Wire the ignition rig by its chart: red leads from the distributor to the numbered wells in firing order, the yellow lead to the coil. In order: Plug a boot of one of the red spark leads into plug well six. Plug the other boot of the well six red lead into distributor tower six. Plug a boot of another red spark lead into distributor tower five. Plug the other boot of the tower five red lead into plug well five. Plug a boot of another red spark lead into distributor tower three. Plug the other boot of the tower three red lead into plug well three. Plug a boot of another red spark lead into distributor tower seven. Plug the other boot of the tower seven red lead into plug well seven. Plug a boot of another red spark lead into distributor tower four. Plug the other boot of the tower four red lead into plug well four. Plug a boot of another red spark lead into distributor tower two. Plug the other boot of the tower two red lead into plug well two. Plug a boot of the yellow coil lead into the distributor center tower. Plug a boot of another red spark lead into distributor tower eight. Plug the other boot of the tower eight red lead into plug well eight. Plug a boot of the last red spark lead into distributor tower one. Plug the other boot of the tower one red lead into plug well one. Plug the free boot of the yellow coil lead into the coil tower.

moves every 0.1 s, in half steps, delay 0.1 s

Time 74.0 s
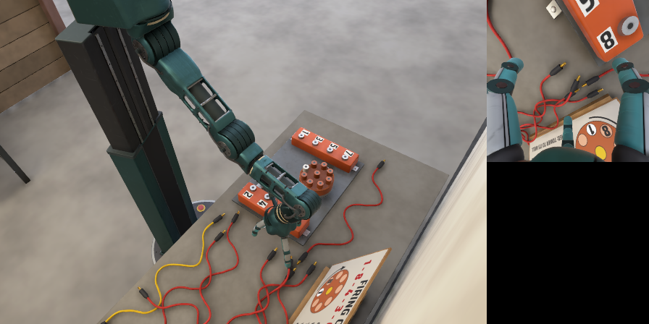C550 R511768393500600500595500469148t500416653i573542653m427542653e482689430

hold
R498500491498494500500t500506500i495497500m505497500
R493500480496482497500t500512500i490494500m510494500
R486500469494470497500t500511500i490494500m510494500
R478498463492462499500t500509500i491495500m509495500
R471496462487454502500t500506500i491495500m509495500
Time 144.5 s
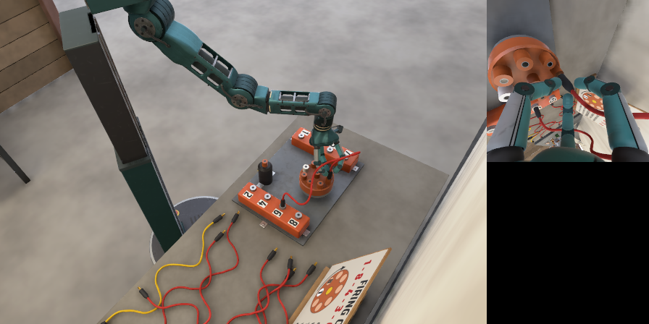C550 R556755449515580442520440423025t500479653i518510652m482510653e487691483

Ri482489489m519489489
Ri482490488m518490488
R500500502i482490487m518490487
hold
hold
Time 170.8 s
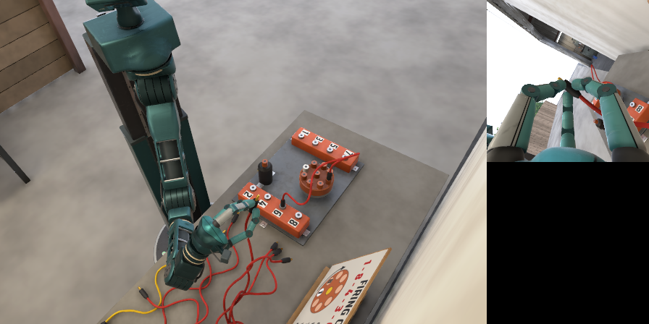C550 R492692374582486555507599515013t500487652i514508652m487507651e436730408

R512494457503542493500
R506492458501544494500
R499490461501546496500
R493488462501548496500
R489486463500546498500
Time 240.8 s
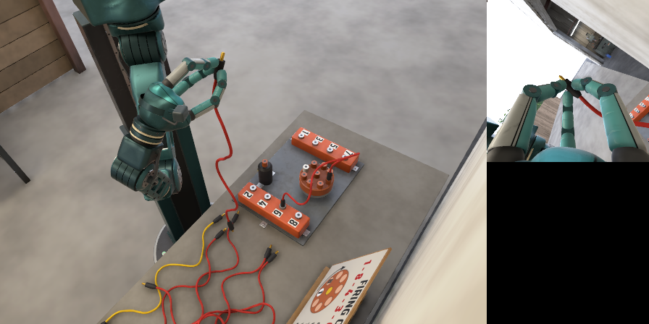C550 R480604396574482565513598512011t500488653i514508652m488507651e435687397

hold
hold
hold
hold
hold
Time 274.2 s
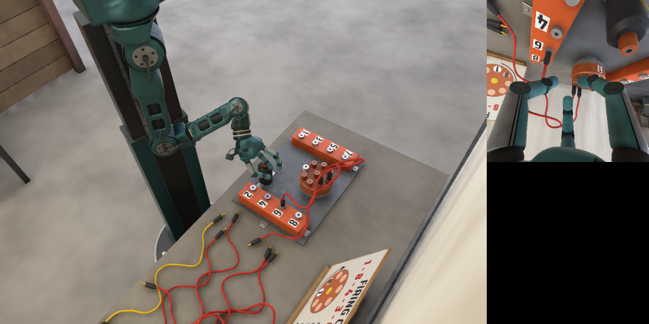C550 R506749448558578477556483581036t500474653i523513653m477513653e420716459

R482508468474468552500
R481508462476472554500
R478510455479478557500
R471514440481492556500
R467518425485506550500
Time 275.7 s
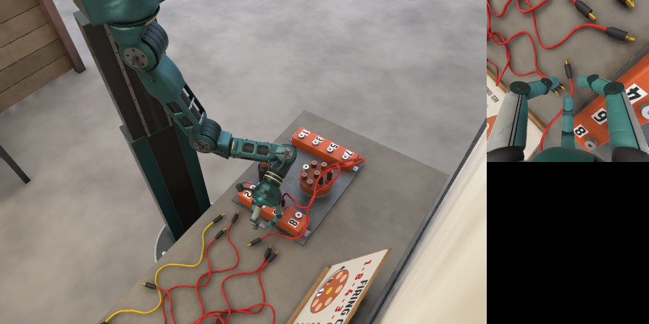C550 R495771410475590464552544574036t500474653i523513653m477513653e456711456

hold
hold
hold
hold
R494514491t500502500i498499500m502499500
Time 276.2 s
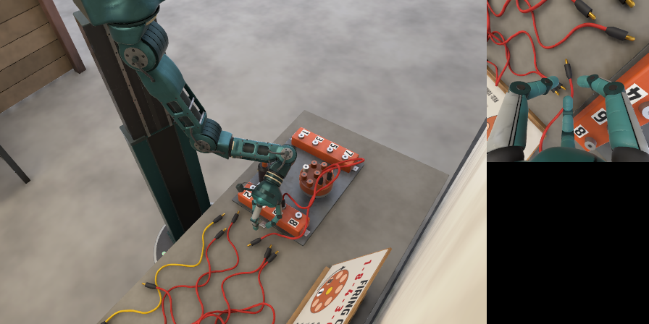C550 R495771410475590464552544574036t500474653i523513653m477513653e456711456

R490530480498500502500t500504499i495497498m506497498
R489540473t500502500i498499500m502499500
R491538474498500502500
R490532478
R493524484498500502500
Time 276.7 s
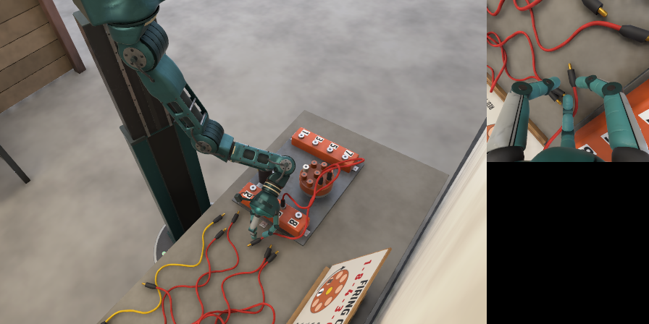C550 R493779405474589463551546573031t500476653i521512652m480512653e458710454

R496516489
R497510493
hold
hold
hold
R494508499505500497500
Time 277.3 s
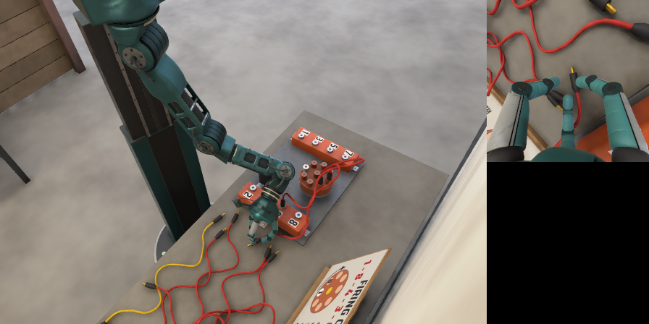C550 R492782403473589462551547572031t500476653i521512653m480512653e460709453

R490518498507500495500
R491522496505500495500
R493522497
R496516499
R498510500
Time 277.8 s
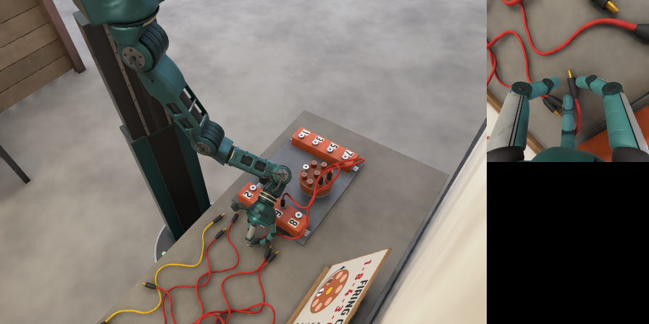C550 R490787402476591465552542574031t500476653i521512653m480512653e458710452

R500506500
hold
hold
hold
Rt500512500i488493499m512493498
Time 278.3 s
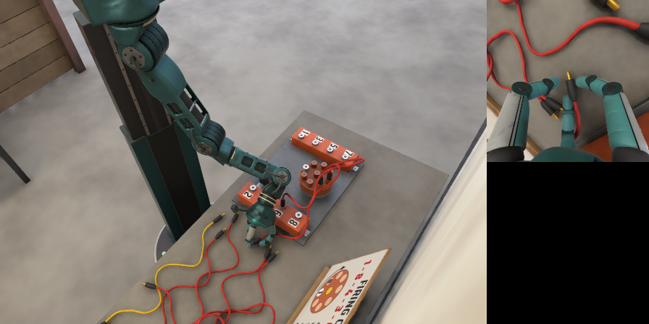C550 R490788402476590465552543574031t500476653i521512653m480512653e459710452

Ri481489490m519489490
Ri481489490m519489490
Ri481489488m519489488
Rt500504499i482489488m518490488
Rt500506498i482490488m518490488
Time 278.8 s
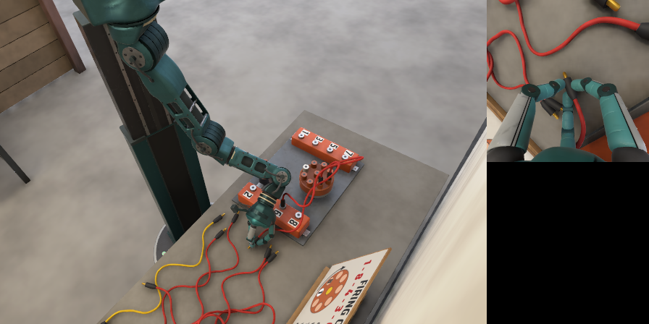C550 R490788402476590465552543574012t500486653i512507650m489507650e459710452

Rt500508497i482490488m518490488
Rt500509496
Rt500510495
hold
hold
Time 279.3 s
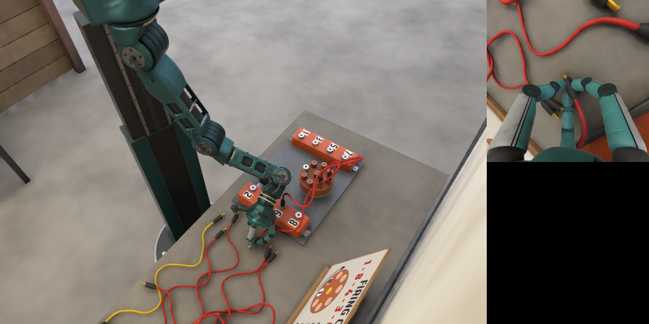C550 R490788402476590465552543574011t500487653i513508651m489507650e459710452

hold
R500500500
R500496500
R500488500
R500482500
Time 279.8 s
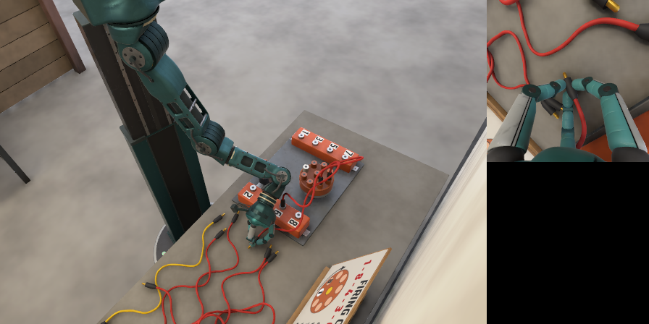C550 R490787402476590465552543574012t500487653i515508651m489507650e458710452

R498478500
R498478500
R500482500
hold
hold
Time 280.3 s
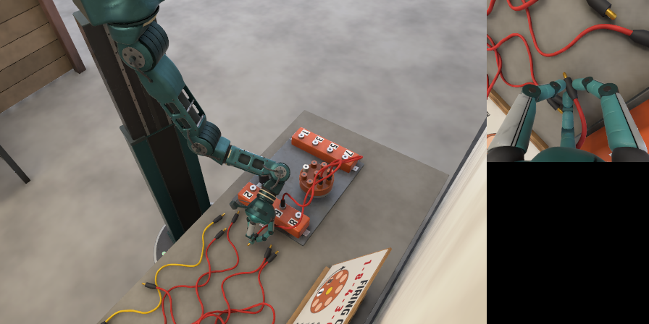C550 R490782402476591465552542574012t500487653i515509651m489507650e455711453

R500500498
hold
R500498500500502500500
R500494500499506494500
R502490498500510488500
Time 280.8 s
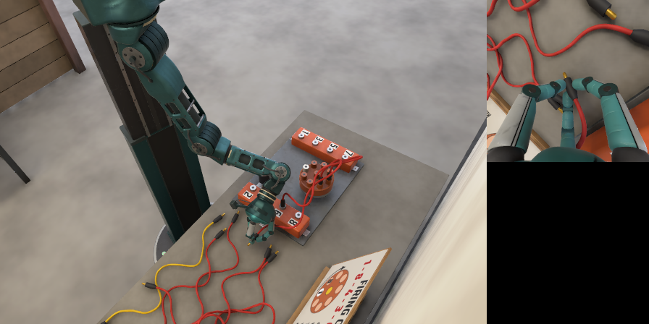C550 R490782402476591465553542573012t500487653i515509651m489507650e455711453

R502486498499514482500
R500480498500520478500
R500474498499524471500
R502468498500528465500
R500464498501530462500
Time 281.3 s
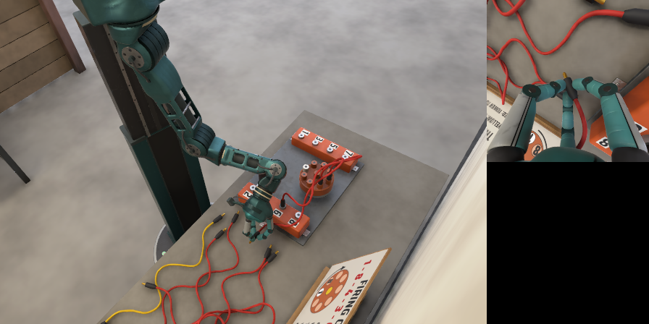C550 R491777402490594468572529563012t500487653i515509651m489507650e450713453

R500460498500532459500
R500458498500532459500
R500458500500532457500
R500458500502532458500
R498456500502532458500
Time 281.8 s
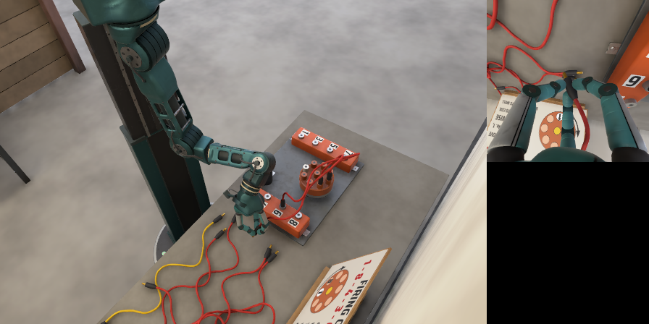C550 R492766401517593467592497538012t500487653i515509651m489507650e440715456

R498454500502532458500
R498452500502530458500
R498450500502530458500
R496450501502532456500
R496448501504532456500
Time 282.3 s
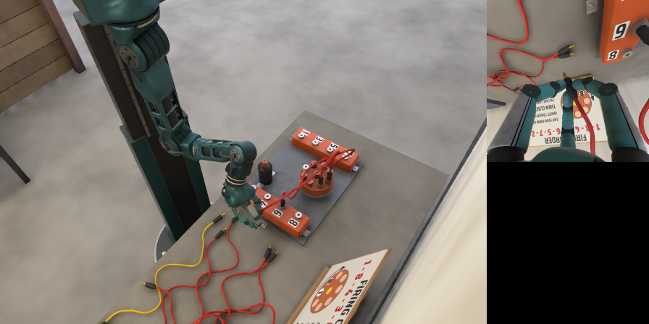C550 R492753401541582460591460511012t500487653i515509651m489507650e431716459

R496448501504530458500
R496448501503530460500
R498450502503528462500
R498454500504524466500
R496462501504520470500
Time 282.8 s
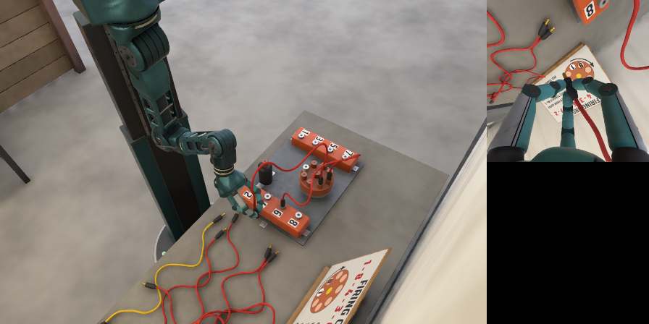C550 R491739401556566449570430487012t500487653i515509651m489506649e424716464

R496468501502518476500
R498476502503512482500
R500486500502506488500
hold
hold
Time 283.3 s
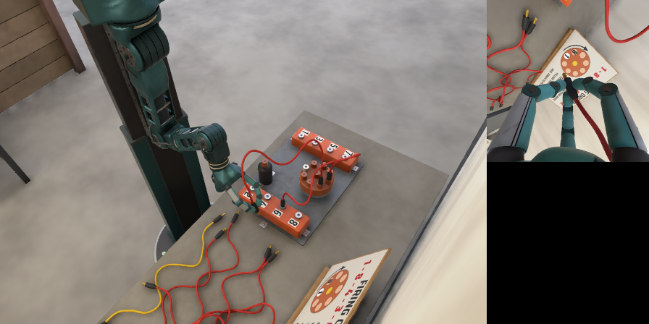C550 R491733401560557444555420477012t500487653i515509651m489506649e421715467

hold
hold
B500500502
B500500509
B500500519
B500500530
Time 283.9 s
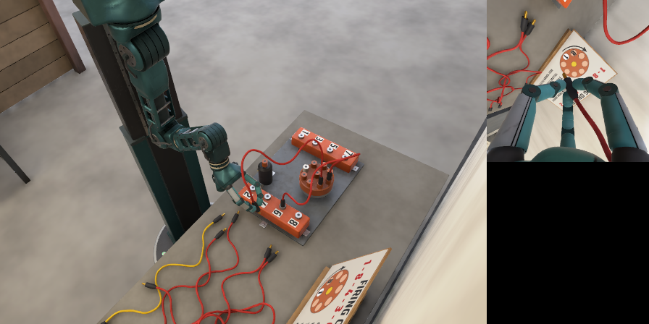C550 R492733402561557445556420478012t500487653i515509651m489506649e421715467

B500500540
B500500549
R502500502 B500500557
B500500563
B500500570
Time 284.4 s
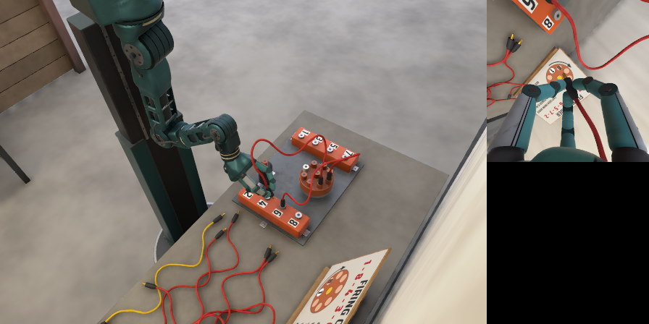C550 R504733416569557456558420488012t500487653i515509651m489506649e422715468

B500500575
B500500579
B500500582
B500500584
B500500584
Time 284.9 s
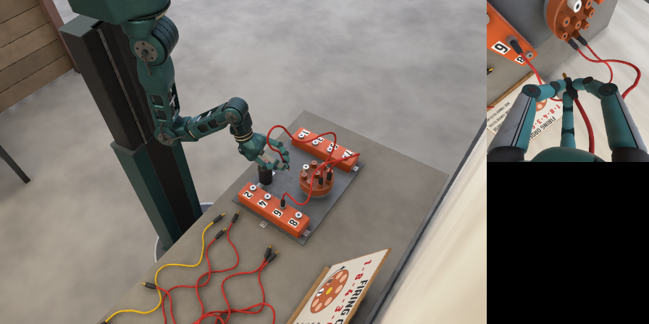C550 R518733443579557477559420505012t500487653i515509651m489506649e425715470

B500500582
B500500580
B500500577
B500500571
B500500565
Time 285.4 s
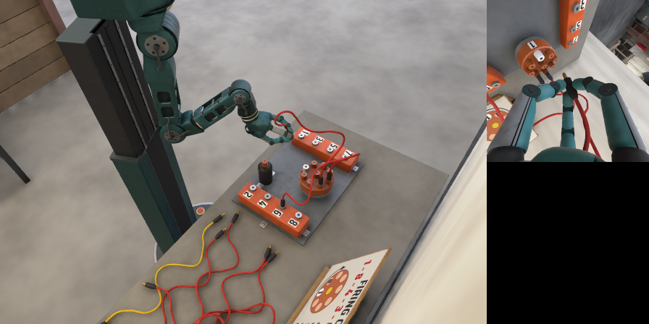C550 R523733474582557501556420522012t500487653i515509651m489506649e427715473

B500500558
B500500551
B500500542
B500500532
R500500498 B500500522
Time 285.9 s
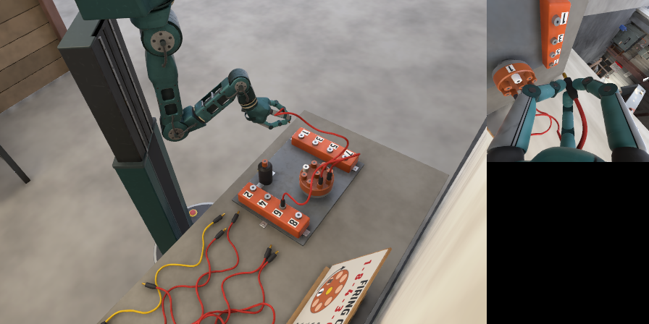C550 R522733494580557517550420532012t500487653i515509651m489506649e428715475

B500500512
R500500498
hold
hold
R510506500500506502500 B500500500
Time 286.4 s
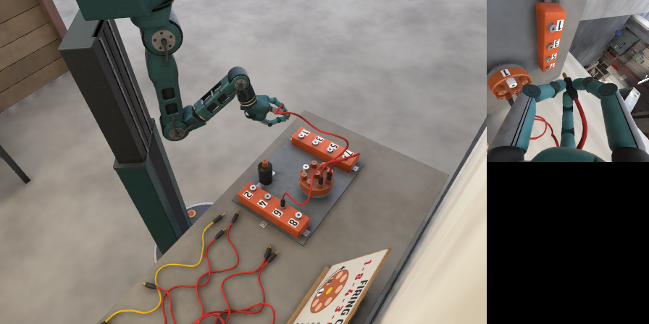C550 R522733497580557519549420533012t500487653i515509651m489506649e428715475

R520514500499512504500
R531520498501516506500
R539526497500522508500
R549530497498528510500
R557534499498532510500
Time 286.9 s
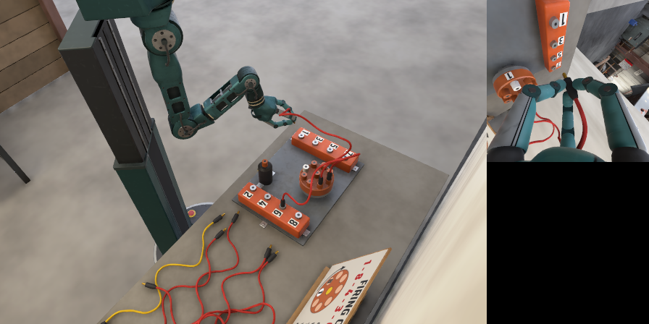C550 R529738497579561508558422526012t500487653i515509651m489506649e435716477

R564538498500534512500
R566540496497538514500
R568538496497540516500
R565536498497540516500
R564534498497542518500
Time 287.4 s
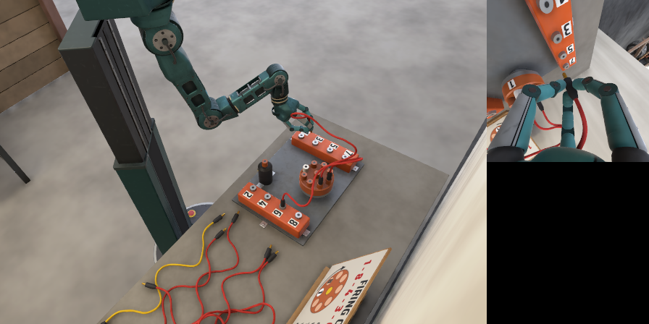C550 R546748495569570481572430505012t500487653i515509651m489506649e456714485

R564532496497542518500
R560530495497540516500
R552528495497536514500
R542524496498532512500
R529520495500528510500
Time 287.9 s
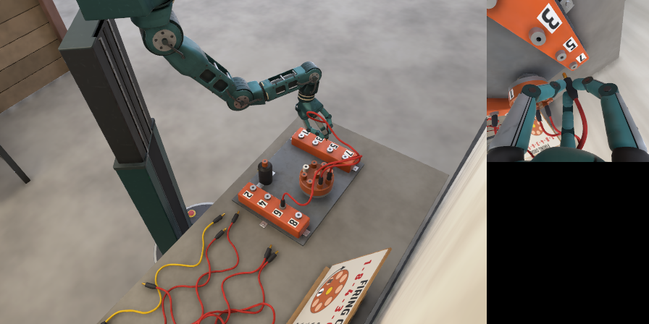C550 R561757493548577457578440480012t500487653i515509651m489506649e482702493

R519520495501518506500
R513520496501508504500
R505518497
R500512498
R500506500
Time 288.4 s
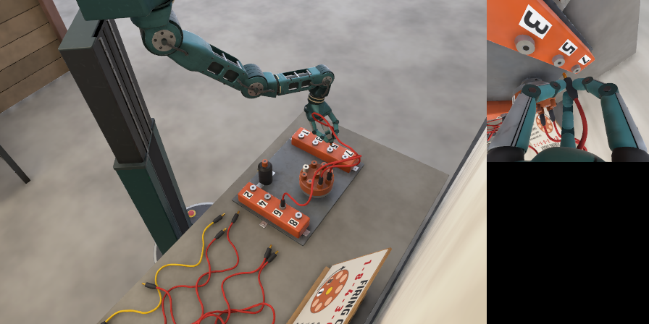C550 R564762492539579452577444471012t500487653i515509651m489506649e494691496

hold
hold
hold
hold
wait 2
R498514500504506499500
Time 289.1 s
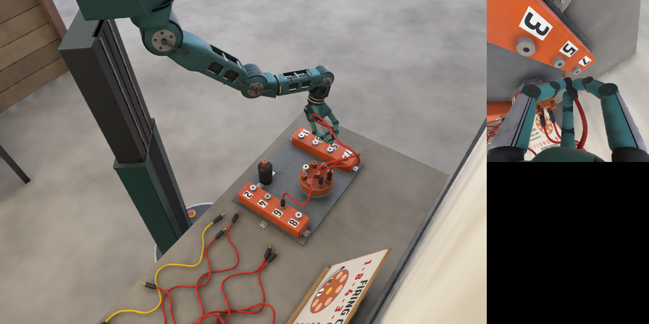C550 R564762492539579452577444471012t500487653i515509651m489506649e494691496

R498526500507510497500
R500522498
R502514500502502498500
R500510500
R498510500
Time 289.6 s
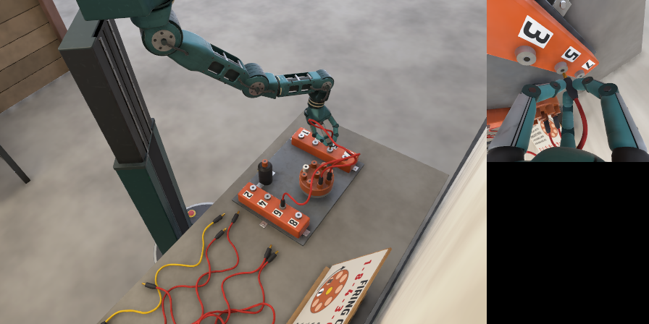C550 R564766492538580453575444465012t500487653i515509651m489506649e495690495

R500510500
R500510500
R500510500
R500510500
R500510500
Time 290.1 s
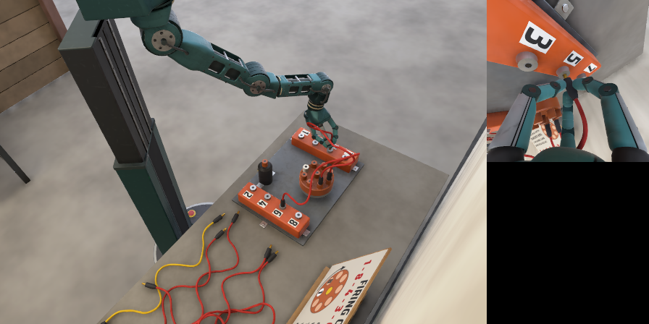C550 R564769492538579453575443465012t500488653i515509651m489506649e496689496

R500510500
hold
hold
hold
Rt500493500i501500502m495503504
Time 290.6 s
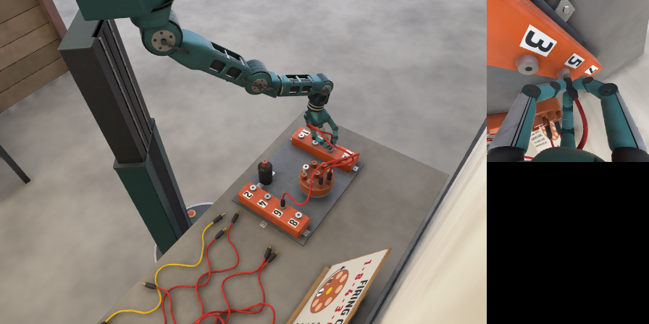C550 R564770492538579453575444465012t500488653i515509651m489506649e497688496

Rt500489499i503502501m491505504
Rt500489499i503502501m490506504
Rt500495500i503502500m492505502
R500500500502502500500t500500501i501501500
R500494500507512495500t500502501
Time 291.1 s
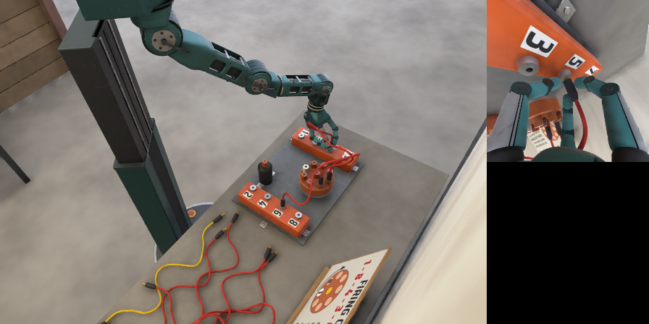C550 R564771492538580453575444465029t500477652i518511653m480512653e498688496

R502488502512522488500
R500486502515526486500i499500500m501500500
R502484502515528486500
R502484502515528486500m502499500
R501486504513526486500
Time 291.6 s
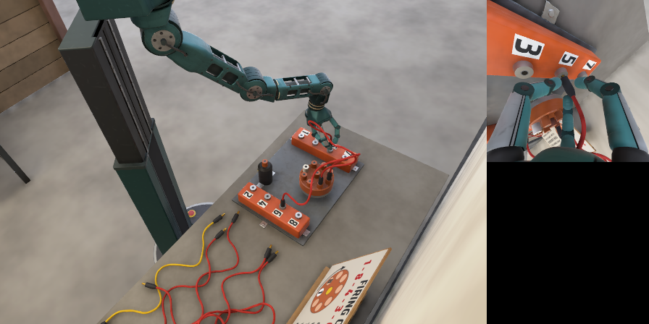C550 R564768493536581454562442447028t500479653i519511653m479512654e493693493

R500492502508516491500m502499499
hold
Rm502499499
hold
hold
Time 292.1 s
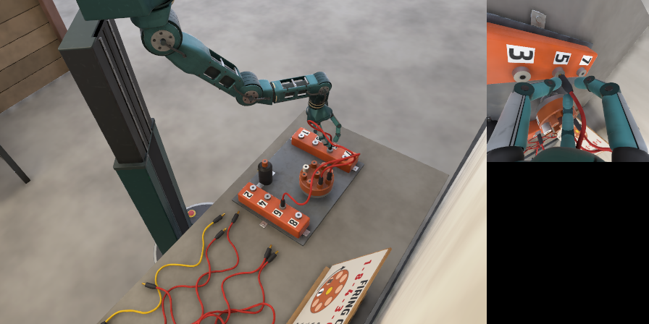C550 R565766493536582455551442436026t500479653i518511653m482511653e490696492

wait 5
R500498500
hold
hold
hold
Rm499500500
hold
Ri488493498m513493497
Ri481489489m519489489
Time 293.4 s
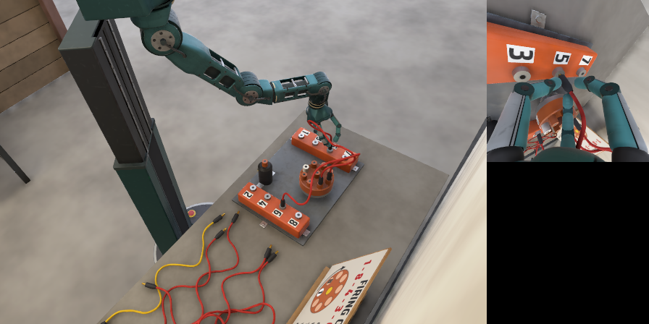C550 R565766493536582455551442437025t500479653i518510653m482510652e490696492

Ri481489489m519489489
Ri482489488m518490488
Ri482490488m518490488
Rm518490487
hold
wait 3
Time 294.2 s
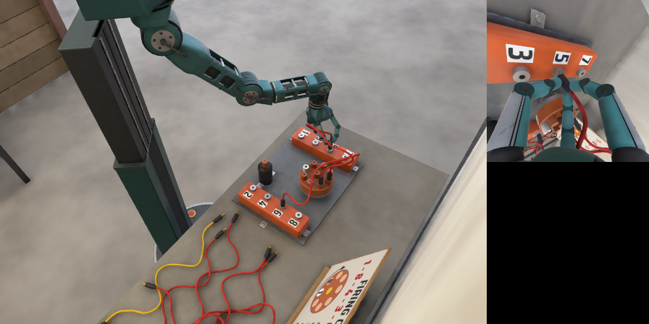C550 R565766493536582455551442437014t500479653i511506650m490506650e490696492

hold
hold
R499498504
hold
hold
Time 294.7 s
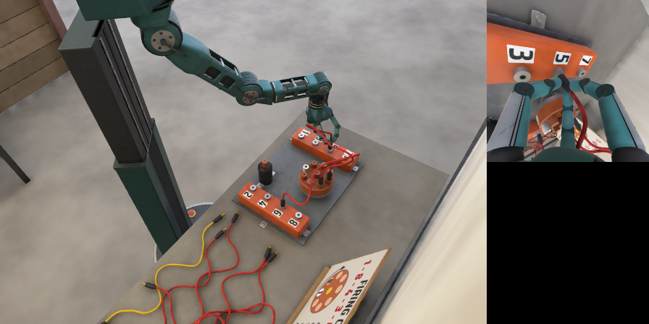C550 R564766494536582455551442437014t500479653i511506650m490506650e490696492

R500504500
R502508498
R503516496
R503522496502500500500
R501530496
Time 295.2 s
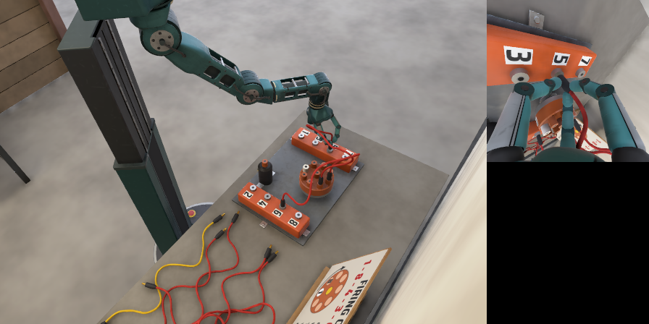C550 R565767493537581454551442437014t500479653i511506650m490506649e491695492

R499534496
R498534498
R496530499
R494518501
R491508502
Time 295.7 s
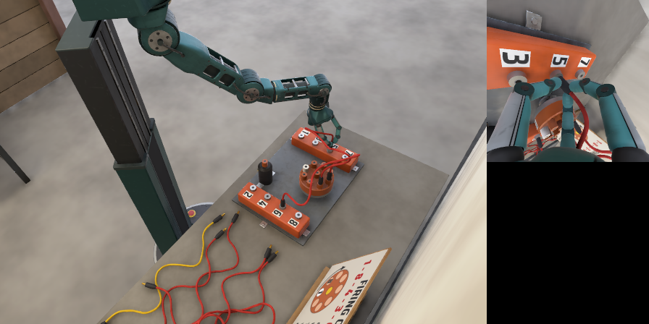C550 R566767493538581455550441436014t500479653i510506649m489506648e492694492

R493504503
R495502503
R495502503
R495502503
hold
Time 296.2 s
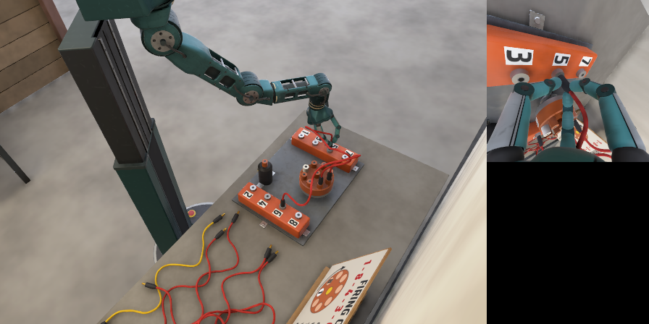C550 R565767493536582455551442436014t500479653i511506650m490506649e491696492

hold
R500502500
R500504498
R501510496
R501516496
R497524493
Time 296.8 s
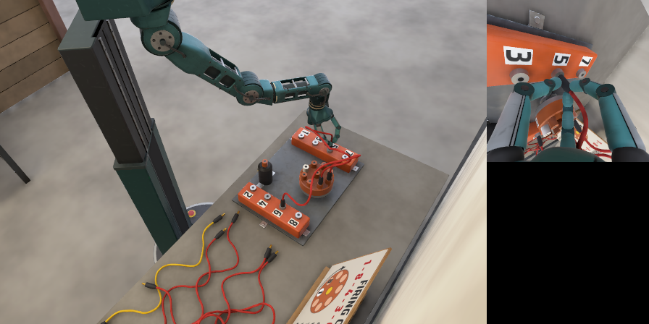C550 R565767493537582455551442436014t500479653i511506650m490506649e491695492

R496528491
R496530491
R500522492
R503522493
R507522493
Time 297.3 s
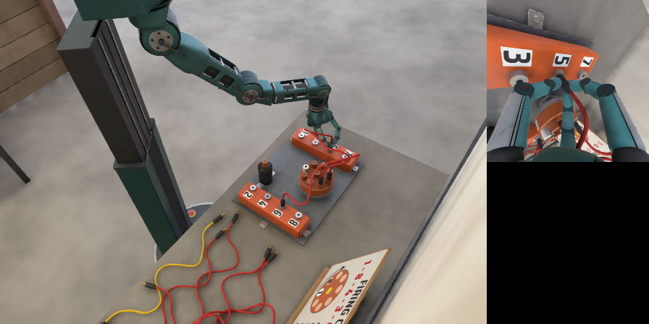C550 R565769492538581455550442436014t500479653i511506649m490506648e491695491

R509522498
R508522501
R505522505
R503522505
R497522504
